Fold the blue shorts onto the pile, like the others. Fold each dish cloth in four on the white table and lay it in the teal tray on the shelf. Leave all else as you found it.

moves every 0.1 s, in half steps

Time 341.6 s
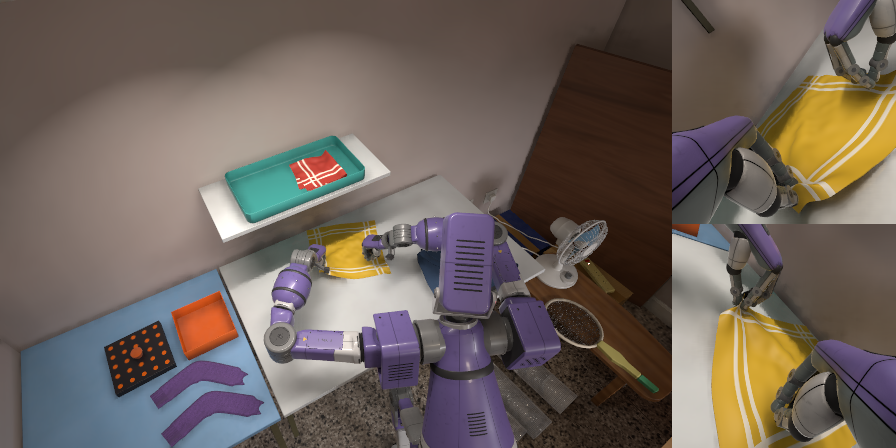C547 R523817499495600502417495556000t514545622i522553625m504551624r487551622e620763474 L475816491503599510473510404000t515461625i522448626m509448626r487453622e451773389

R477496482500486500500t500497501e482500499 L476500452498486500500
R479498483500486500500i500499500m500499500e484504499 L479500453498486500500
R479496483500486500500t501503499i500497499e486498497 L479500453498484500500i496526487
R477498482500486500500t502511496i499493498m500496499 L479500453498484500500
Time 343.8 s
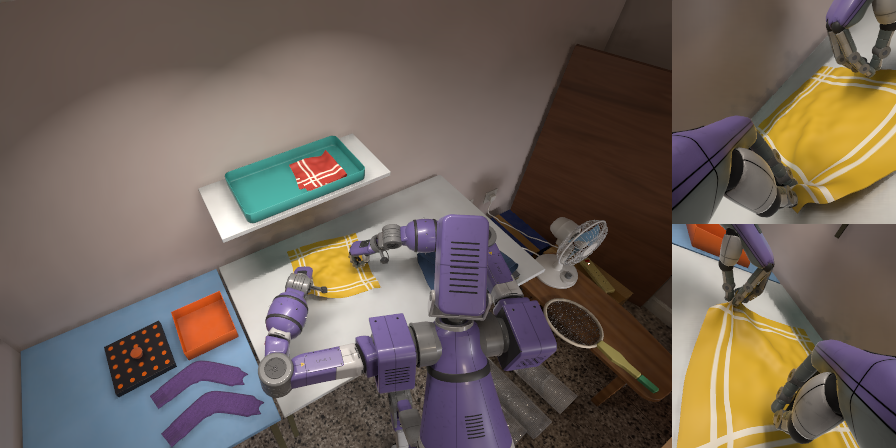C547 R511815490495600501406495533000t514543622i521553625m504552624r487551622e611765473 L464816466500600507501507400000t515462625i521449626m509448626r487453622e450768365

R537500519500504500500t502509497i499494498m500497499e534494504 L534500528500504500500 B496510511
R542500523500506500500t500498500i499500500m499500500 L538500531500504500500 B495510512
R546500525500506500500t500497501 L541500533500506500500 B495511513
R550500526500506500500 L545498535500506500500 B495512514
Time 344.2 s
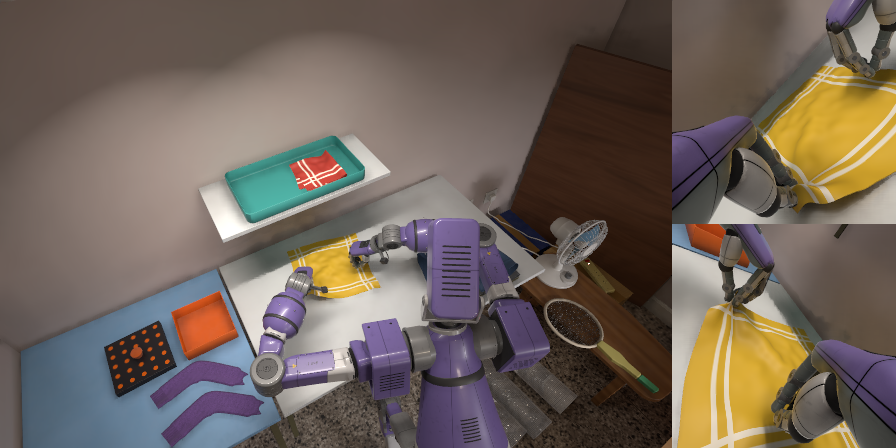C547 R511815490494600502406494533000t514543622i521553625m504551625r487551622e611764473 L465816466500600507501507400000t515462625i521449626m509448626r487453622e444771366

R552502528500506500500 L547500537500506500500 B495514515
R554500528500506498500t501500500i500499500m501500500 L549500539500506500500 B494514515
R556498528500506498500e548496499 L551500538500506500500 B494515516
R558500530500506500500e554492496 L553500542502506500500 B493515517
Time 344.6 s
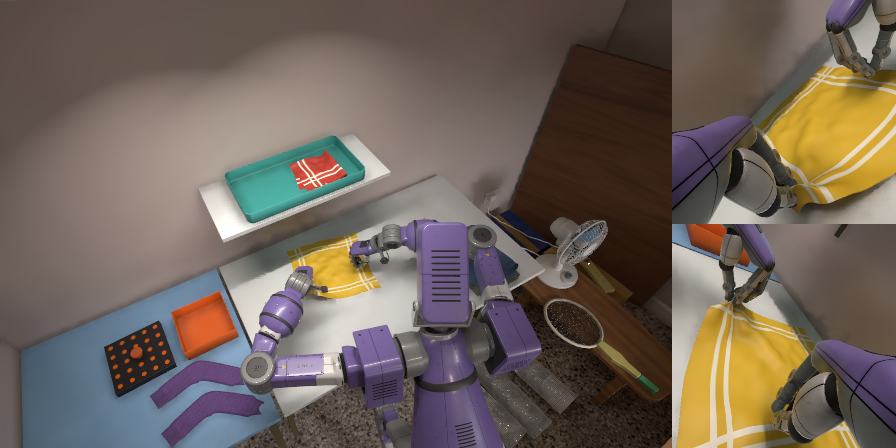C547 R511815490495600502406495533000t514542623i521553626m504551625r487551622e611765472 L465816466500600507501507400000t515462625i521449626m509448626r487453622e437773369

R558500532500508500500t501501501i500498499e554498496 L553500542502508500500 B493515518
R562502532500508500500e554504496 L555500544500508500500 B493515518
R565500533500508500500e556502494 L557498546500508500500 B494516518
R565500533500506500500t501501500 L557498546500508500500 B494516518
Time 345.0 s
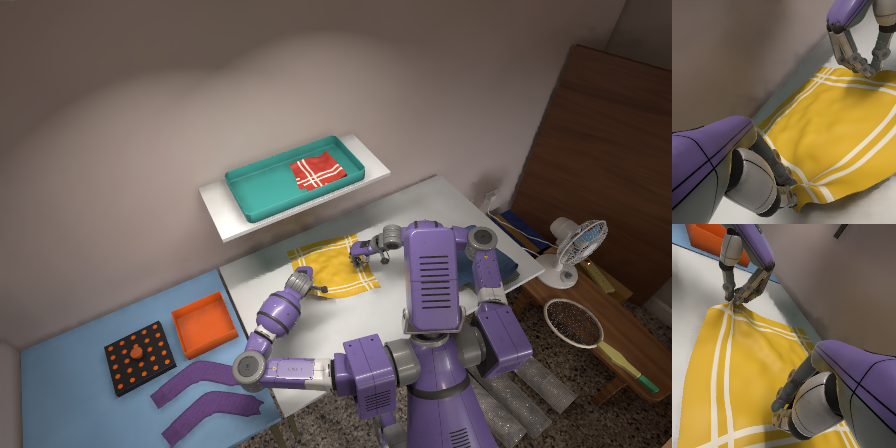C547 R512815490494600502406494533000t514543624i521553625m504552625r487551622e611765469 L465816467500600507501507400000t515462625i521449626m509448626r487453622e431776372

R563500534500506498500 L559502546500506500500 B493517519
R494500496500500500500 L496500496500500500500 B501499498
hold
hold
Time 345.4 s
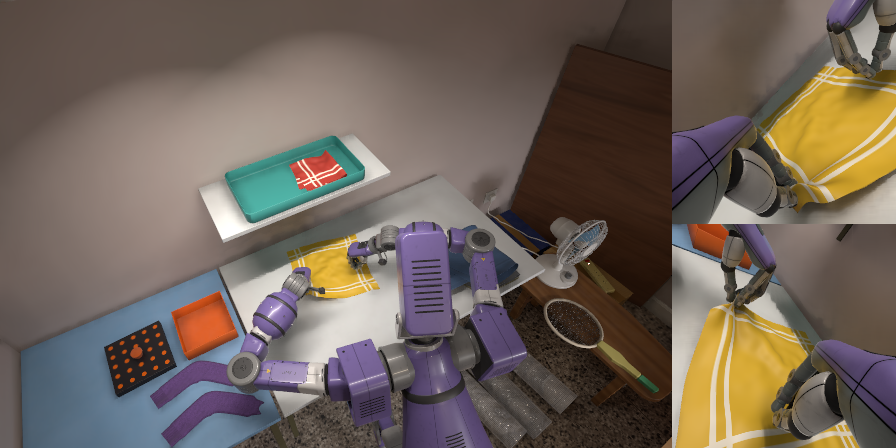C547 R509815488495600502406494533000t515543623i521553625m504552625r487551622e610765469 L463816465501600507501507400000t515462625i521449626m509448626r487453622e430777372

hold
hold
hold
L502500502
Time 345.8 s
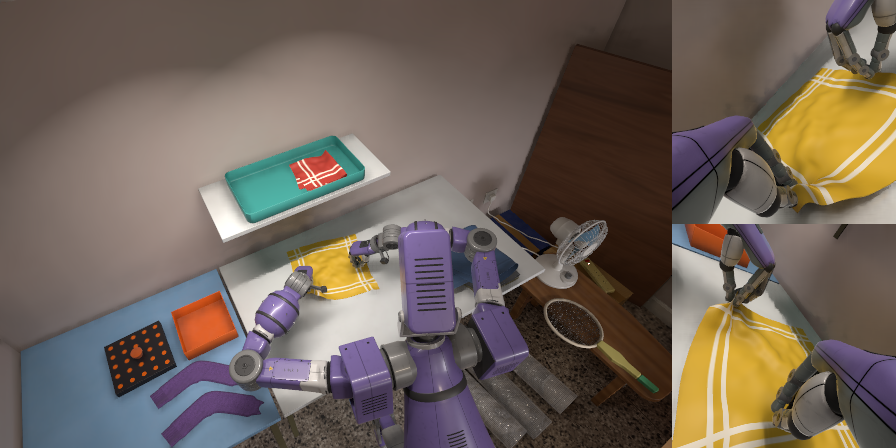C547 R511815490494600502406494533000t515543623i521553625m504552625r487551622e611765469 L465815467500600507500507400000t515462625i521449626m509448626r487453622e430777373

R502500502
hold
hold
hold
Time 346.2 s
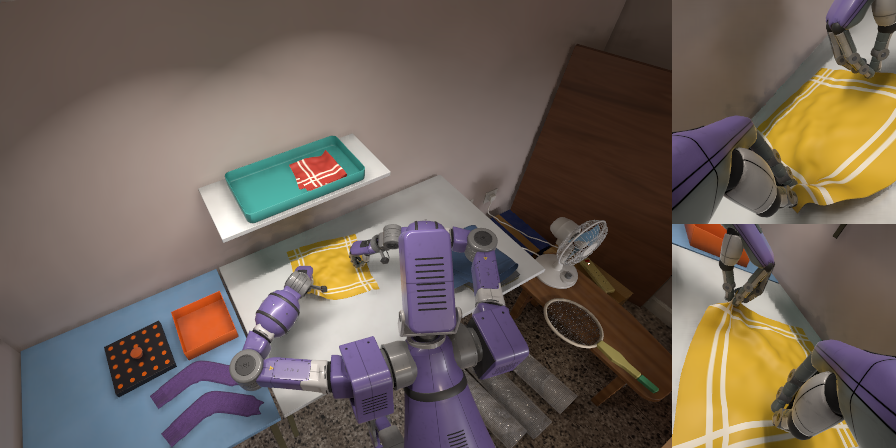C547 R512815490494600502406494533000t515543623i521553625m504552625r487551622e611765469 L465816467500600507500507400000t515462625i521449626m509448626r487453622e430777373

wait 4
L497510490
L494518478
L494522472500498500500
L494522474
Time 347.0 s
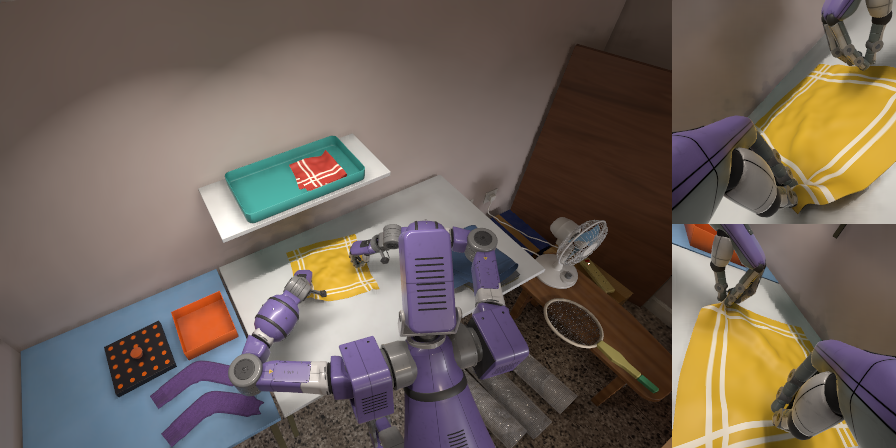C547 R512815490494600502406494533000t515543623i521553625m504552625r487551622e611765469 L464818464500600507500507400000t515462625i521449626m509448626r487453622e430777369

L494524474500498500500
L494522476
L495512486
hold
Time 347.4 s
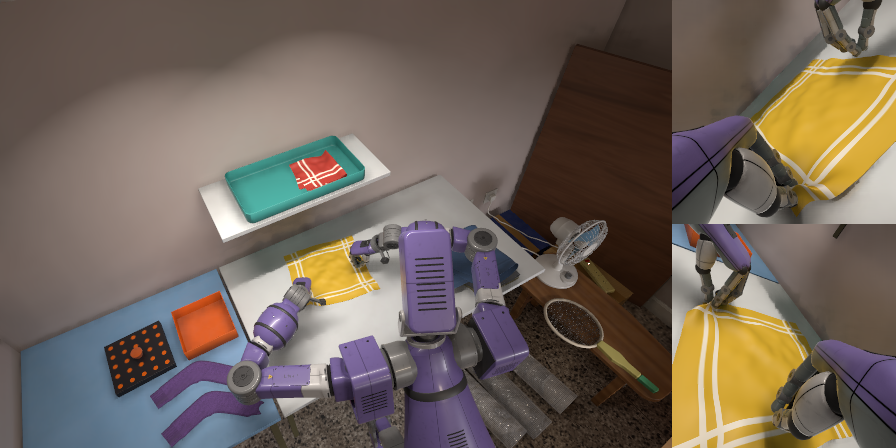C547 R512815490494600502406494533000t515543623i521553625m504552625r487551622e611765469 L463822459500600507502507400000t515462625i521449626m509448626r487453622e430777363

hold
L500500500
Lt505460479m496513493r500499500
R500498500500506500500t500490502i500509502m499510502r499511502 Lt503477490i499510496m496502498r499489503
R500496500500510498500t500469503i500527503m499530503r499529503 Lt500513501i500478502m497479501r497469504
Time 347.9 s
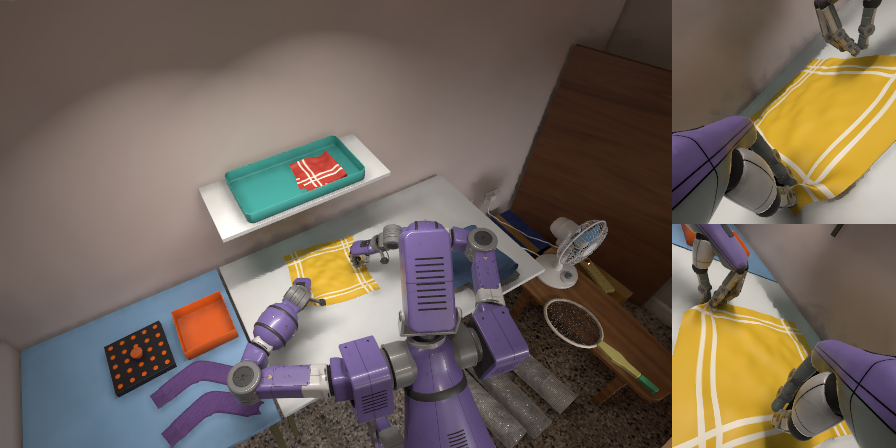C547 R512815490494600502407494536003t515538624i521557626m504557626r487556623e611765469 L463823459500600507502507400000t515461625i522448626m506446627r487447623e429776363

R500496500500512498500t500457501i500539501m500542501r499539501 Lt500539500i500459501m498458499r499455500
R500498500500512498500t500464499i499531499r501530499 L500498500t501547499i500456498m499460498r500466498
R500498500500514500500i499520497m500519497 Lt500534498i499471497m499475498r503482497
R500498500500514500500i500509498m500507498r501510497 L500498498t500513498m499490498r502490498
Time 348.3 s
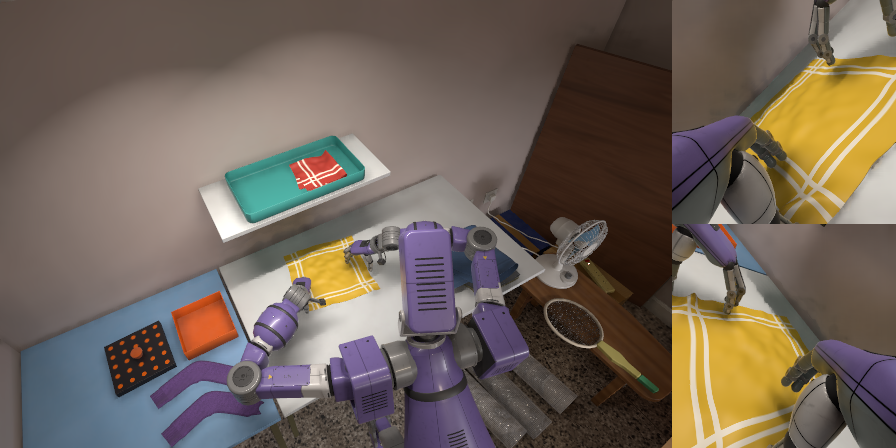C547 R512815490495600502411495545081t515498625i521594626m504595626r487591623e610764469 L463822459500600507502507400084t515503624i521404625m504405625r487408623e429776363

R500498500498512498500 Lt501502500m500497500
R500498500498512498500r500505499 L500498498t500500501
R502498502500512498500 L500498498t500499500
R502498500500512498500 L500498496
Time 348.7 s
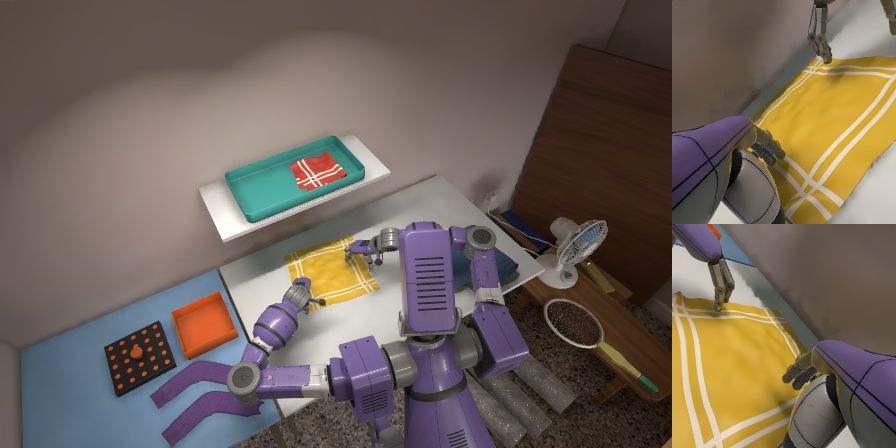C547 R512814490497600502415496552085t515497624i521597625m504597625r487598622e609763468 L463822458500600507502507400086t515503625i521403625m504403625r488402622e429776363

R500498500500508500500
hold
hold
R500500502500506500500 L500498500500498500500
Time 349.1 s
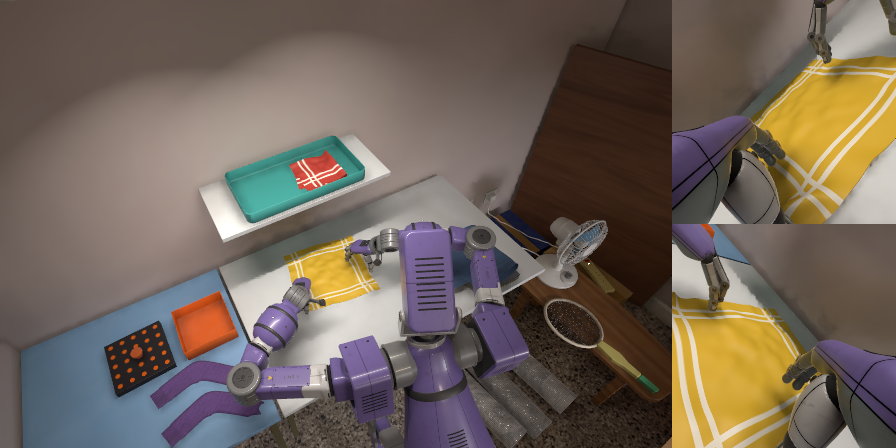C547 R512814490497600502416496555085t515497624i521597625m504597625r487598622e609762468 L463822458500600507502507400085t515503624i521403625m504403625r488402622e430776363

R502498502500514498500
R502496500500518498500 L500494502498498500500
R502496500500518500500e494484498 L500494502498498500500
R504498502500518500500 L500494500498498500500
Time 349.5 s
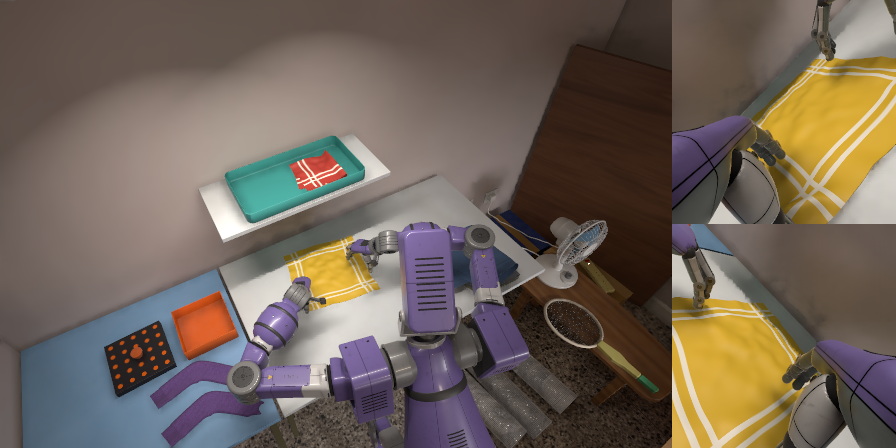C547 R512814491498600502424497565085t515497624i521597625m504597625r487598622e608761468 L463821458500600506503506400085t515503624i521403625m504403625r488402622e429776363

R504498502498518498500 L500492500
R504496502498518498500 L500490500500496500500
R502496502500518500500 L498490502500496500500
R504496502500518500500 L498492502498494500500
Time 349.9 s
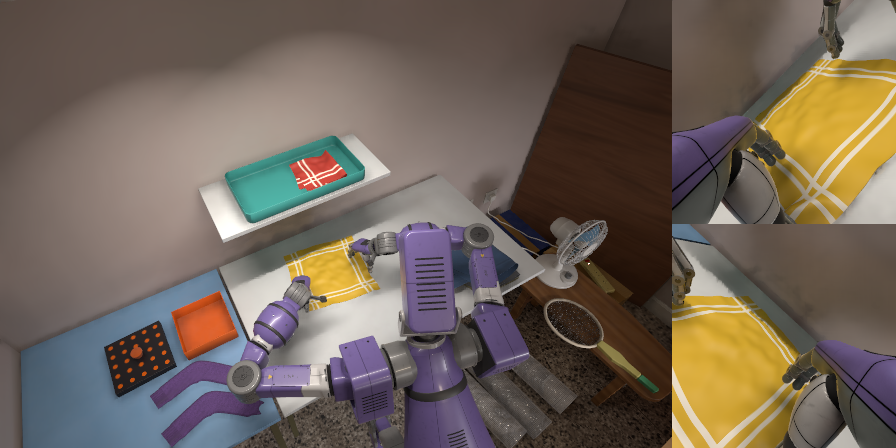C547 R513813491498600501433498574085t515497624i521597625m504597625r487598622e606759468 L462819458500600505506505400085t515503624i521403625m504403625r488402622e429776364

R504496502500518498500 L500490502498492500500
R506496502500518498500 L500488504498490500500
R506496500500518500500 L498486504498490500500
R508496499498518500500 L499484508498490500500
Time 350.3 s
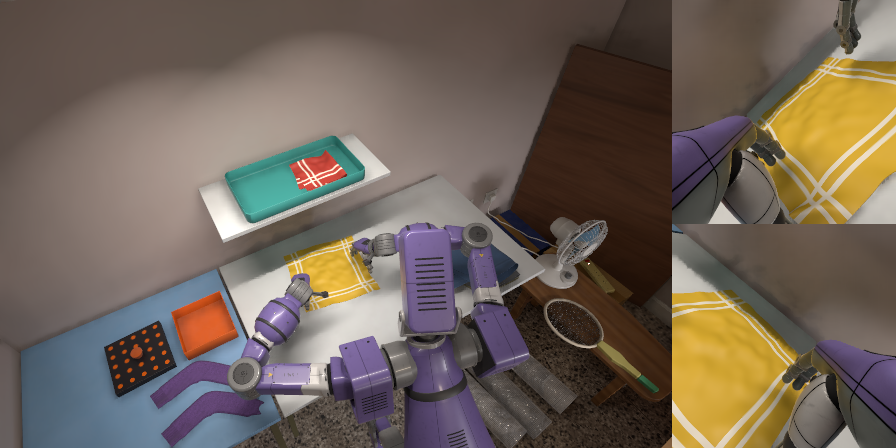C547 R514812491499600501442498582085t515497624i521597625m504597625r487598622e605758468 L462817459499600504512504401085t515503624i521403625m504403625r488402622e429776366

R508496497498518498500 L499484510498492500500
R510496497500518498500 L497484510498492500500
R510496497500518500500 L497482510498490500500
R510496497500518500500 L497480510498490500500
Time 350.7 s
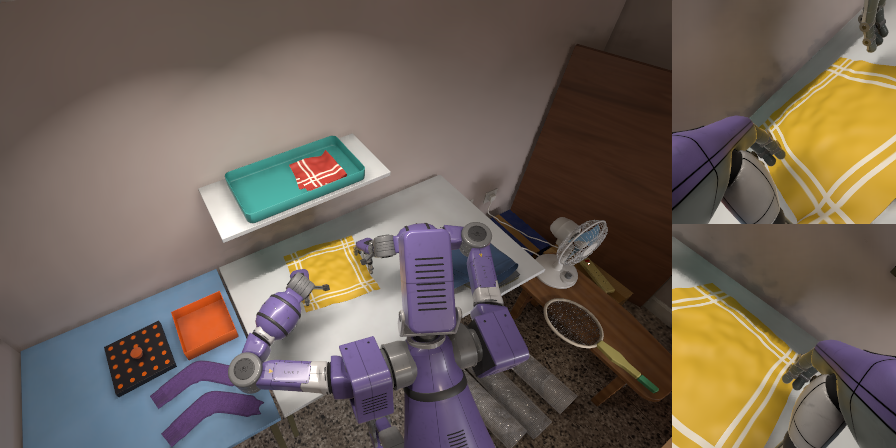C547 R517811491499600500455499590085t515497624i521597625m504597625r487598622e604757468 L462813461499600502520502402085t515503624i521403625m504403625r488402622e430776370

R508496497500516498500 L499480512498492500500
R506496498500510498500 L499488508
L500496502500498500500
hold
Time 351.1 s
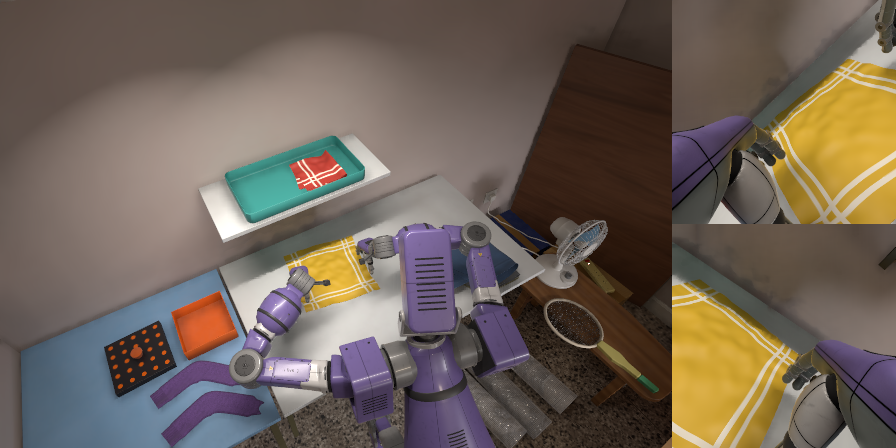C547 R518811490500600500461500592085t515497624i521597625m504597625r487598622e603756468 L462811462499600502522502403085t515503624i521403625m504403625r488402622e430776373

hold
R491504515e492500501 L490504525500496500500
R480508528500502500500e480500501 L479508548500494500500e505504536
R476514532500504500500 L474514558500492500500
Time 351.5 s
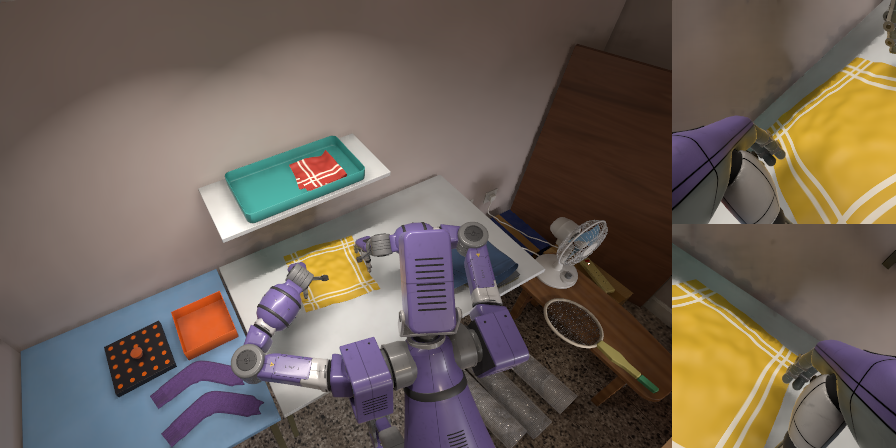C547 R515811494500600500462500592085t515497624i521597625m504597625r487598622e601756468 L459812469499600502525502403085t515503624i521403625m504403625r488402622e430777377

R480516528500504502500 L478514550500492500500
R484522525500504502500 L481522543500492500500
R486524525 L483524539502492500500
R486528523502504500500 L486528533502492500500
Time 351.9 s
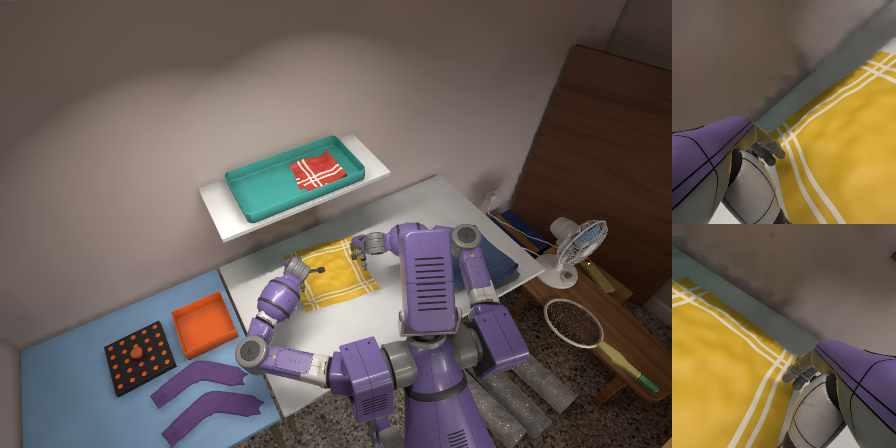C547 R512816499500600500464500593085t515497624i521597625m504597625r487598622e597759468 L455816478500600502531502405085t515503624i521403625m504403625r488402622e432779384

R487532521 L488532529502492502500
R491536517 L492538523500494502500
R495538514 L493538517
R497526508 L497524510
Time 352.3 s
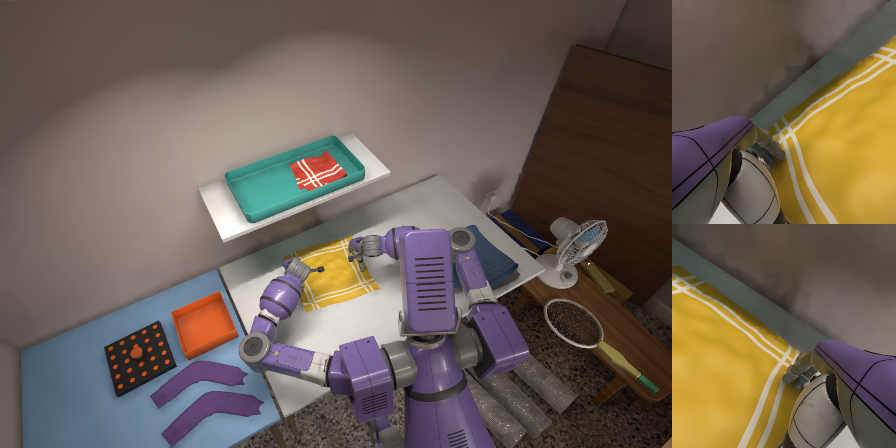C547 R510823502500600501465499594085t515497624i521597625m504597625r487598622e594764469 L453823482499600501534502406085t515503624i521403625m504403625r488402622e433782388

L498510502
L500500500
hold
hold
R500502500 L500502500
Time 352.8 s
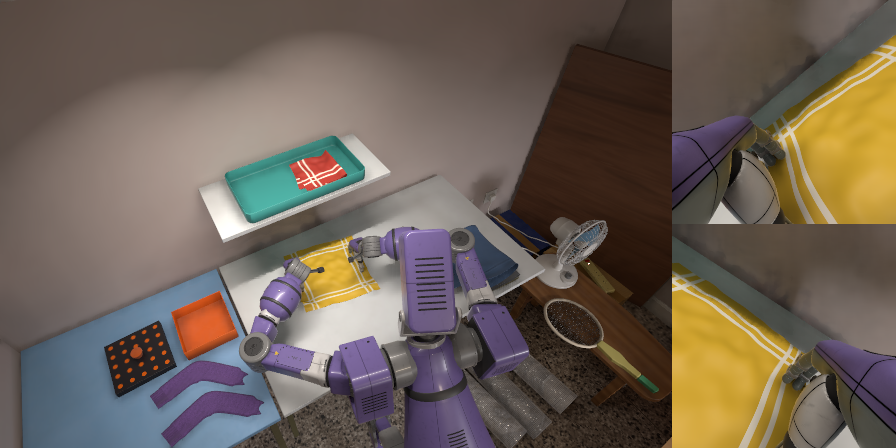C547 R510824503500600501465499594085t515497624i521597625m504597625r487598622e593765469 L453824482499600502534502406085t515503624i521403625m504403625r488402622e433782388

R500504500 L500504500
R500506500500502500500e498498500 L500506500
Re498496500 Le500496498
R498502500 L500502500
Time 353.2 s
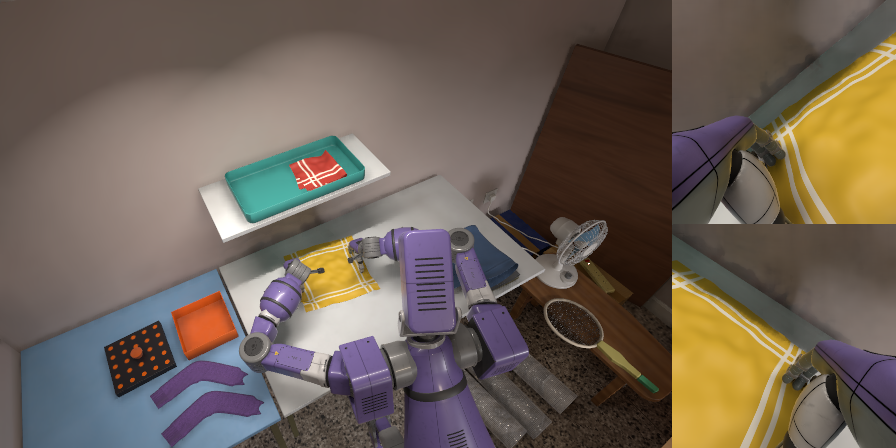C547 R510825503500600501466499594085t514497624i521597625m504597625r487598622e593765469 L453825482499600502534502406085t515503624i521403625m504403625r488402622e433783388

hold
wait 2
Rt501500500
R500500502t501505500i500494500m500494500r500495500 L498500502t500493500i500506500m500505500r500505500
R500500504t500511500i500489500m500488500r500489500 L498500504t500488500i500512500m500511500r500510500
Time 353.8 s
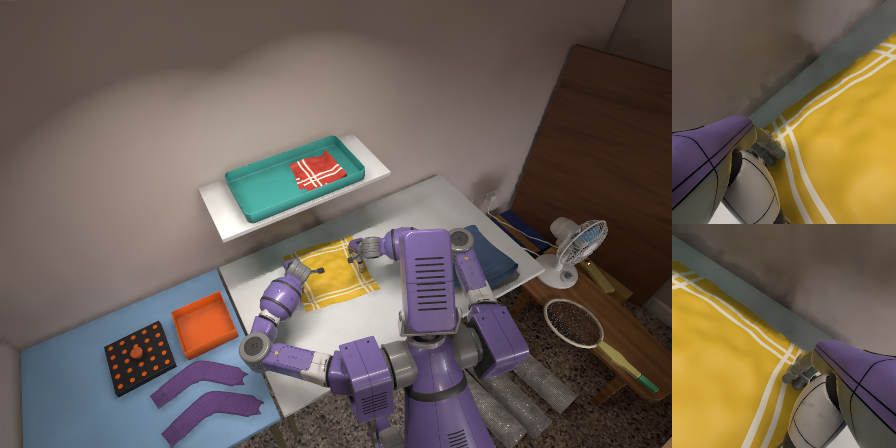C547 R510825503500600501466499594083t515498624i521596625m504596625r487597622e593765469 L453825482499600502534502406083t515502624i521404625m504404625r488403622e433782388

R498502506t500512500i500488500m500488500r500489500 L498500506t500487500i500513500m500512500r500511500
R496502506t500511500i500490500m500490500r500489500 L498500506502500500500t500494500i500505500m500511500r500511500
R496502506502500500500t500504500i500498500m500499500r500494500 L498500506t500495500i500505500m500505500r500504500
R498502506t500509500i500496500m500498500r500494500 L496502506t500499500i500502500m499500500r500506500
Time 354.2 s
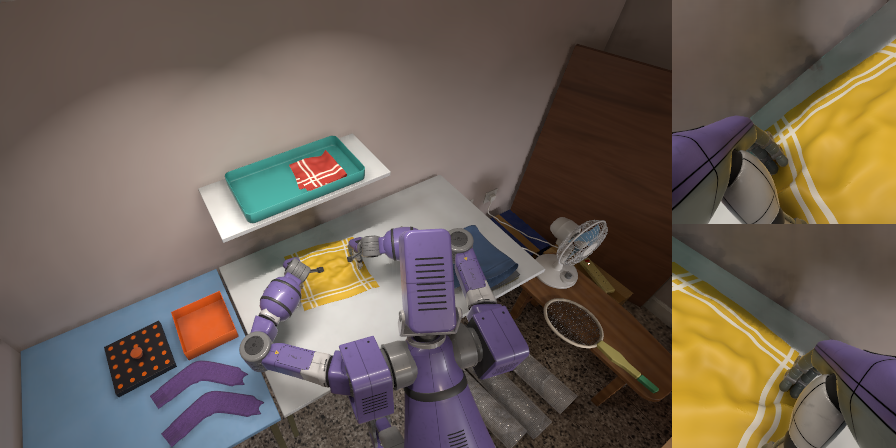C547 R509825504500600501466499594060t515509624i521583625m504584625r487584622e592765469 L453825483499600502534502406061t515491624i521415625m504416625r488415622e434782389

R498502506t500509500i500496500m500498500r500495500 L498502506t500493500i500505500m500500499r500505500
R498502506 L498502506t500490500i500506500m500502500r500506500
R496502506t501507500i500495500m500495500r500496500 L496502506
R496502506m500495500r500495500 L497502508t500492500i500505500m500504500r500503500
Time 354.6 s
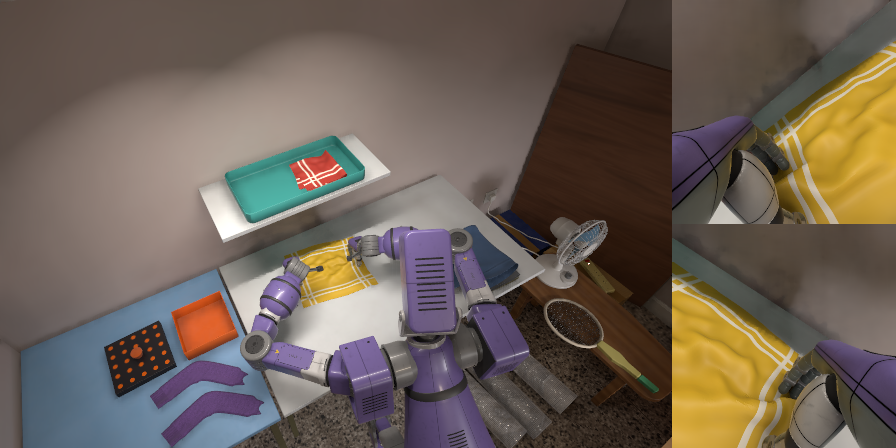C547 R509825505500600502466498594050t515516625i521579626m504582625r487579622e592765469 L452825484499600502534502406051t515485624i521421625m504417625r488421622e434782390

R496502506i500497500r500495500 L499502508m500504500r500504500
R499502508i500498500m500496500r500495500 L498502506t500498500i500503500r500505500
R498502506502500502500t500501500i500498500r500496500 L496502504m500503500r500505500
Rm500497500r500497500 Lt500509500i500494500m500497500r500493500
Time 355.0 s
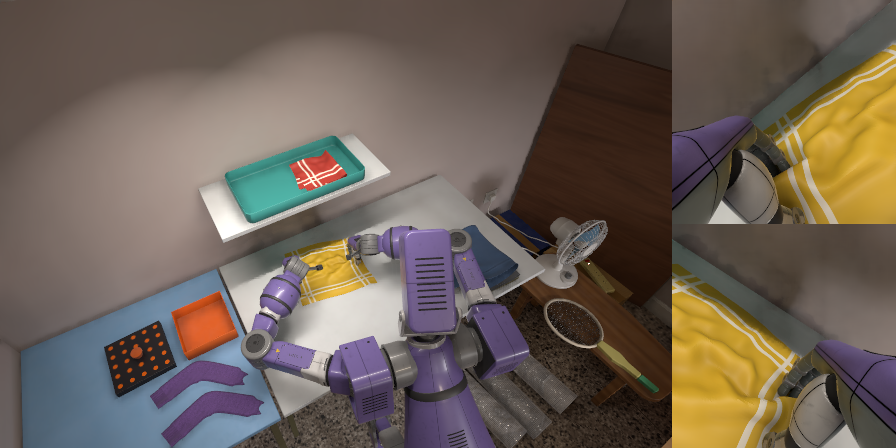C547 R508825507499600502466498594042t516519625i521576626m504576625r487572622e591766469 L452825486499600502534502406042t515480624i521425625m504422625r488427622e434782391

Ri500498500r500497500 Lt500510500
Lt500511500
Rm500499500
R500500500r500499500 L500500500t500505500
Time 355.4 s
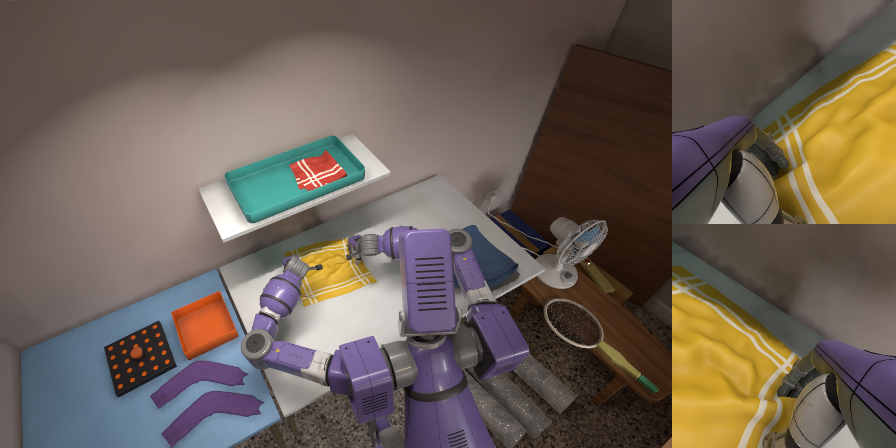C547 R508825507499600502466498594040t515519625i521574625m504574625r487569622e591766469 L452825486499600502534503406056t515490624i521419625m504419625r488418622e434782391

Rm500499500
Rt500502500i500499500m500499500r500499500 Lt500501500
Lt500499500
Rm500499500r500499500 Lt500498500
Ri500499500r500499500 Lt500497500
Rm500499500 L500498502
Rt500501500r500499500 L500494502t500497500
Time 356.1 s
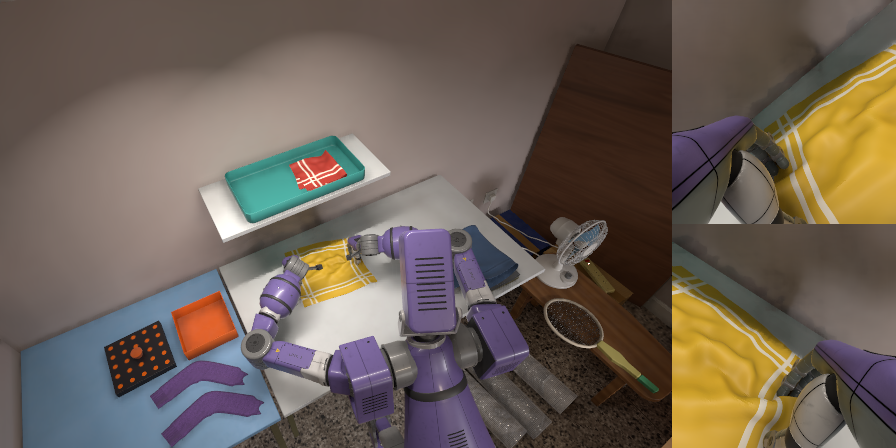C547 R508825507499600502466497594037t515520625i521572625m504572625r487567622e591766469 L452825486499600502534503406056t515490624i521419625m504419625r488418622e434782391

Rm500499500 L500490502
hold
Rt500502500i500499500r500499500
L500500500
Rm500499500
Rt500496500i500505500m500505500r500511500 Lt500502500i500497500m500498500r500497500
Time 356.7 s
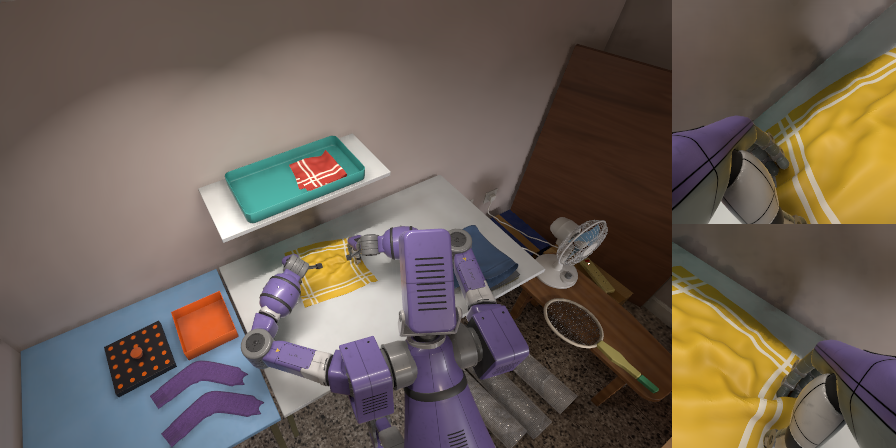C547 R508825507499600502466497594035t515521625i521571625m504571625r487566622e591766469 L452823486499600502534503406055t515488624i521419625m504419625r488418622e434782391

Rt499489499i500510500m500510500 L500500502t500508500i500492500m500492500r500492500
Rt499488499 L498500502t500512500i500488500m500488500r500488500
Rt500489499r500508500 L498500504
Rt500497500 L498500504
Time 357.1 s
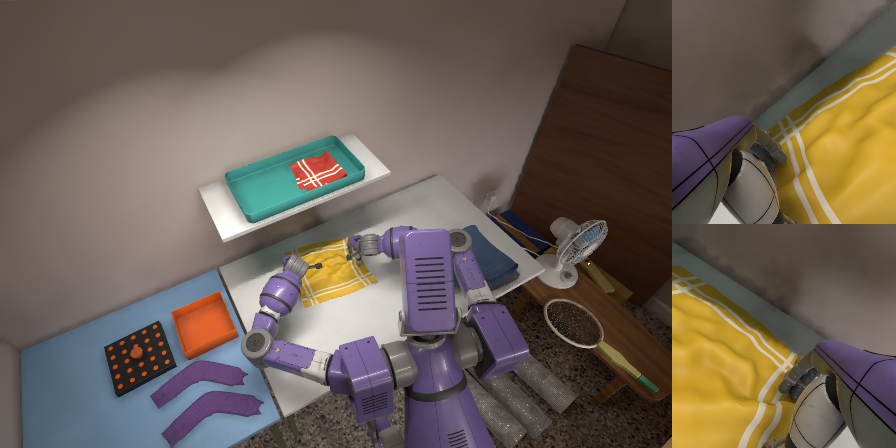C547 R508825507499600502466497594054t515512624i521580625m504581625r487577622e591766469 L451823486499600502534503406073t515497624i521409625m504409625r488409622e434782391

Rt500501500
Rt500503501 L498500504
L498500504
L498500504
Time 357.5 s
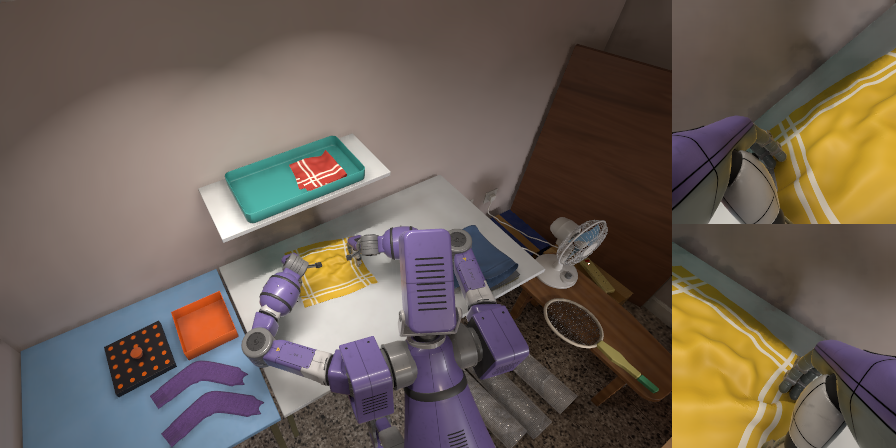C547 R508825507499600503466497594055t515511624i521581625m504581625r487582622e591766469 L451823487499600502534503406079t515501624i521407625m504406625r488406622e435782392

Rt500501500
Rt500502500 L498500504
hold
hold
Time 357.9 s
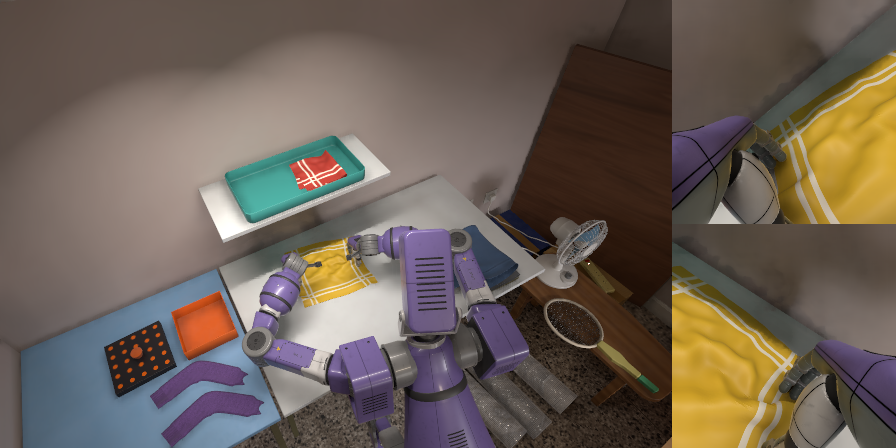C547 R508825507499600502466497594054t515512625i521581625m504581625r487582622e591766469 L451823488499600502534503406079t515501624i521407625m504406625r488406622e435782392

hold
R500502500498500500500 L500504500498500498500
Rt500501499 L500506500
R500502502 L500508500
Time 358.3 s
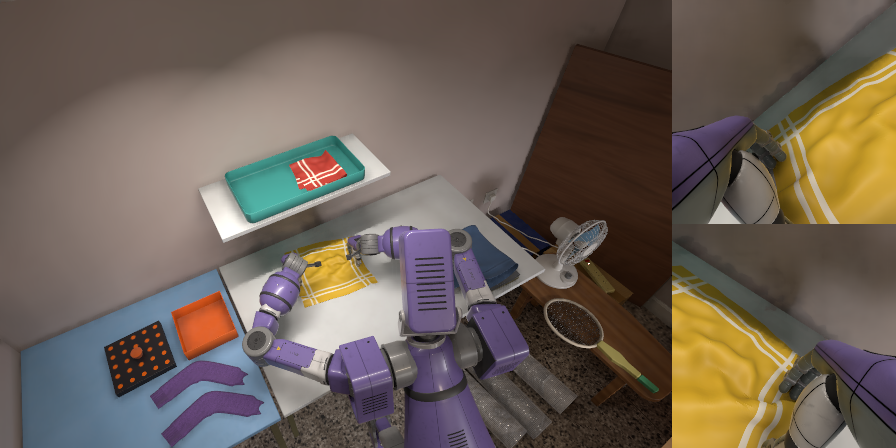C547 R508825507499600502466498594053t515513624i521581625m504581625r487582622e591766469 L451824488500600501534501406079t515501624i521407625m504406625r488406622e435782393

L500508500498500500500
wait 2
Rt500500501
Rt500499501
Rt500503500i500497500m500498500r500497500 Lt500497500i500503500m500503500r500502500
R500502502t500505500i500495500m500495500r500495500 L500502502t500491500i500509500m500509500r500507500
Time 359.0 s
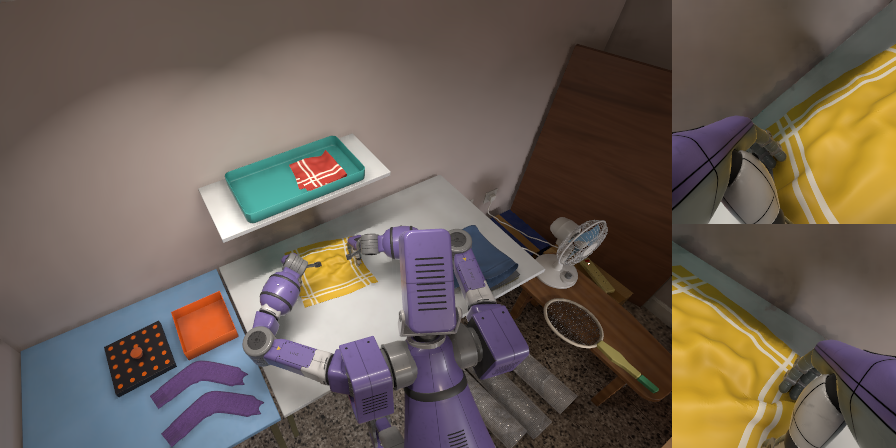C547 R508825507499600502466498594053t515513624i521581625m504581625r487581622e591766469 L451825488500600501534501406078t515500624i521407625m504407625r488406622e435783393

L498502504t500487500i500512500m500512500r500511500
R498502502t500504500i500495500m500495500r500495500 L498500506t500488500i500512500m500512500r500511500
R498502504t500501500i500499500m500500501r500495500 L499500508t500494500i500501500m500507500
R498502504t500506500i500497500m500499500r500494500 L497502508t500496500i500503500m500501500r500507500
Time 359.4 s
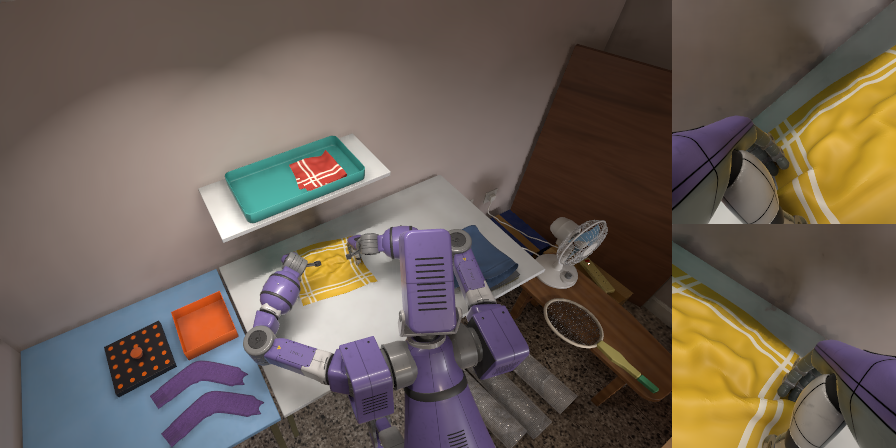C547 R508825507499600501466498594044t515517624i521575625m504576625r487575622e591766469 L451825489500600501534501406053t515488624i521420625m504420625r488418622e436783394

R498502504t501509499i500495499m500498499 L496500506502500500500t500492500i500505500m500501500r500506500
Rt501509499m500497499r500497500 L496500506m500501500
R498502504t501508499i500495500m500497500r500497500 L497502508t500492499i500506499m500503499r500504500
Rt500503499i500498500m500497500r500497500 L497502508t500493499i500505499m500505500r500505500
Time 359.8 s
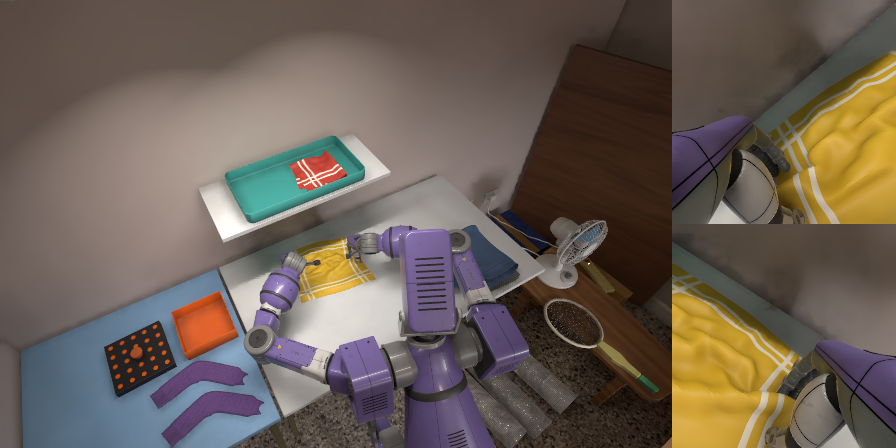C547 R508825508499600501466498594032t516525624i521570625m504573625r487570622e591766469 L450825491500600501534501406043t515481624i521425625m504421625r488424622e436783395

R500500504502500500500t500501500r500497500 L496500506t500494499i500505500m500505500r500505500
R500500504m500498500r500497500 L498500506
R498500504t499498501 L498500506m500503500r500504500
Rr500498500 L498500504502500502500i500502500m500503500r500504500
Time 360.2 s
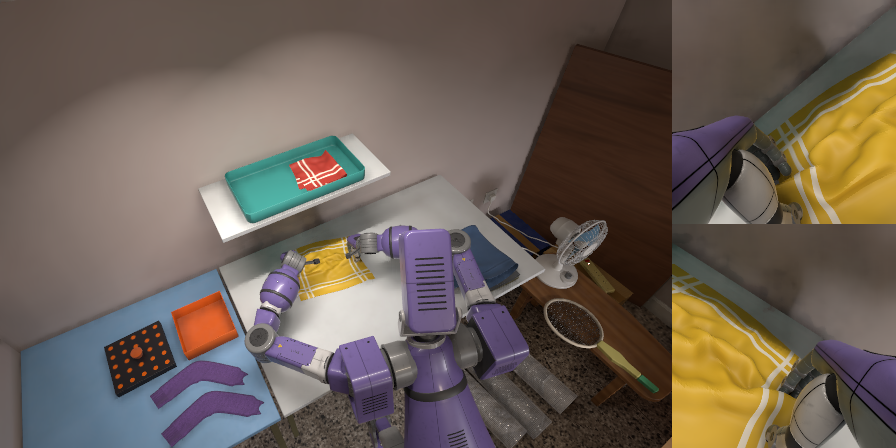C547 R508825509499600502466498594029t516526623i521569625m504571625r487567622e590766469 L449825492500600501534501406033t515475623i521429625m504426625r488429622e436783396

Rt499493501i500505501m500503501r500508500 Lt500501501
Rt499493501r500508500 Lr500503500
Rt499492500
Rt500494500r500503500 Lm500501500r500502500
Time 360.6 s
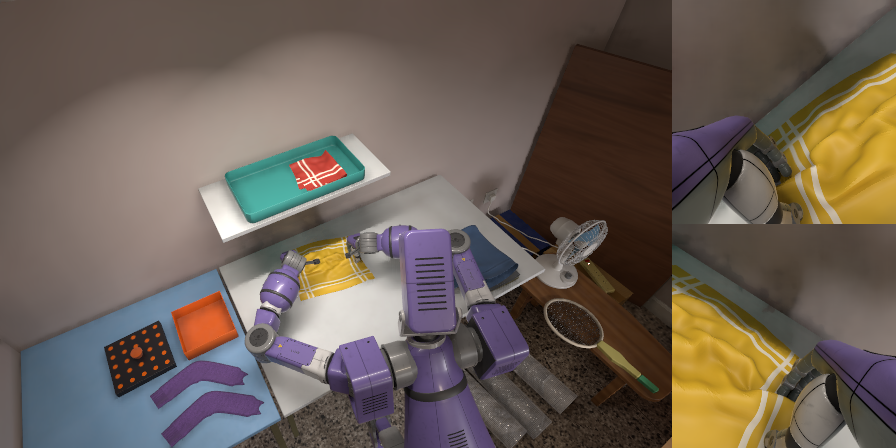C547 R508825509499600502466498594038t515520624i521573626m504573626r487574622e590766469 L449825492499600502534502406031t515476624i521431625m504429625r488434622e436783396

R500500500t500495500
L500500500
Lm500501500r500501500
Rt500500501 Li500501500
hold
Rt500505500i500494500m500495500r500495500 Lt500497500i500502500m500501500
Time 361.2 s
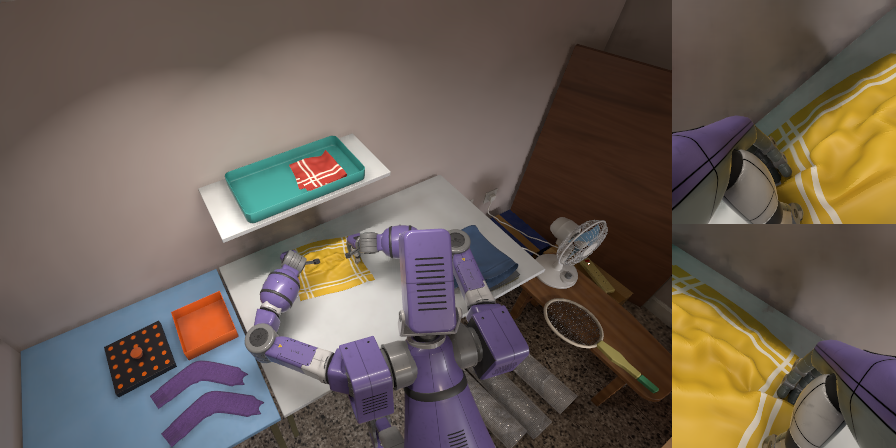C547 R508825509499600502466498594042t515516625i521574626m504574626r487575622e590766469 L449825492499600502534502406030t515476624i521431625m504430625r488435622e436783396

R500502504t500507500m500494500r500494500 L500502500t500493499i500504500m500503500
R498504506502500500500t500508500i500494500 Lt501490498i500506499m500504500r500501500
R496504506t500506500i500493500m500494500r500494500 L502502500t501491498i500506499r500502500
R498504506t500507500i500494500m500494500r500494500 L500502500502500500500t500493498i500505499m500504499r500503500
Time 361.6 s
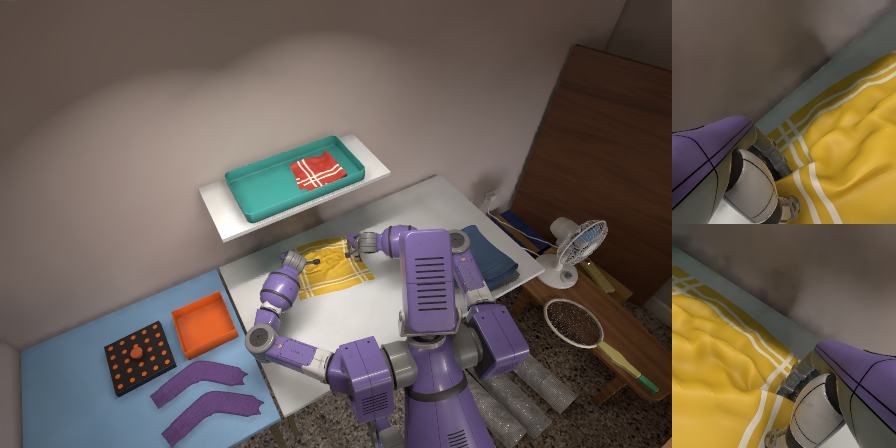C547 R507825510499600503466497594030t514522625i521566626m504567626r487568622e590766469 L449825492499600502534502406017t516467623i521437624m504434625r488436622e436783396

R498504506t501507499i500493499m500494499r500494500 L500502500r500503500
R498504506502500502500t501508499i500493499m500494499r500494500 L500500500t500497500i500503500m500503500
R496504506t500507500i500494500m500495500r500494500 Lt500498500r500502500
R498504506t500505500m500496500r500494500 L500500500502500500500t500498500i500502500m500502500
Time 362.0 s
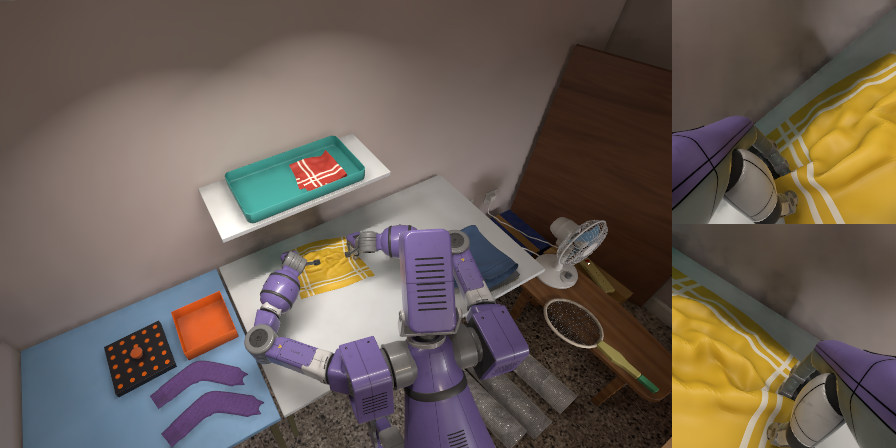C547 R507825511499600503466496594014t515530624i521558625m504560625r487560622e590767469 L450825492499600503534503406009t516463622i521441624m504437625r488439622e436783395

R496504506502500500500t500505500i500495500m500496500r500494500 Lt500497500i500503500m500502500r500503500
R496504506t500506500i500494500m500495500r500494500 L500500498502500502500m500502500
R496504506t500506500i500494500m500495500r500494500 Lt500497500m500502500r500503500
R498504506t500506500i500494499m500495500r500494499 Lt500497499i500503499m500503499r500503500
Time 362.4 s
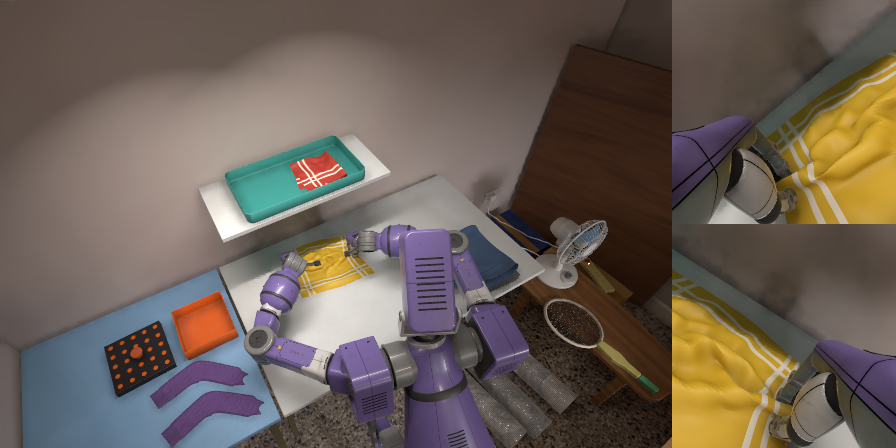C547 R506825512499600504466496594004t515535625i521553626m504554625r487553622e589767468 L450825492498600505534505406005t516461622i521443624m504439625r488442622e436784394

R498504506502500502500t500507499i500494498m500495500r500494499 Lt500497499
R498504506t500504499m500495500 Lt500497499i500503499m500503500
Rm500494500
Rt501509498m500499499 L500502500
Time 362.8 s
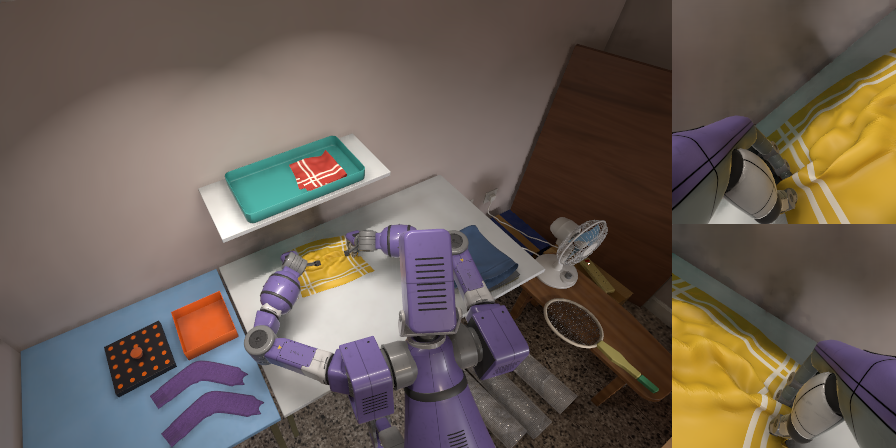C547 R506825513498600505466495594001t514534626i522550625m504550626r487547621e589767468 L450825492498600505534505406003t516461622i521444624m504441624r488445622e436784394

Rt501514496i499495498m500499498 Lt500496499i500503499r500501500
Rt502517495i499493497m500498497
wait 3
R500502500t503523492i498488495m501494497 L500500500t501488496i499508498m500504499r500501500
Rt504532485i498482492m501491495 Lt502479490i499513495m500507497
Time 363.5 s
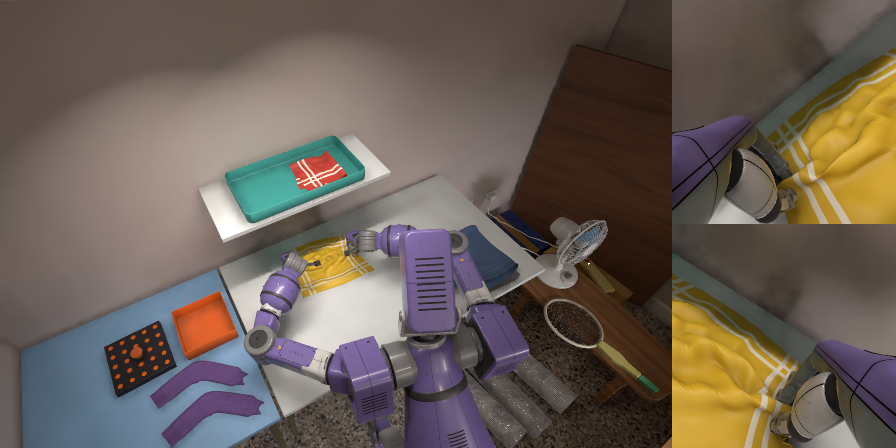C547 R506825513498600505466495594000t515537625i522551626m504551626r487547621e589767468 L450825492498600505534505406003t516461622i521444624m504442625r488445622e436784394

Rt504534484i498480491m501490495 Lt502477489i499515494m500508497
Rt505534484 Lt502476489i499516494r500501500
hold
Li499517493m501507497r500501500
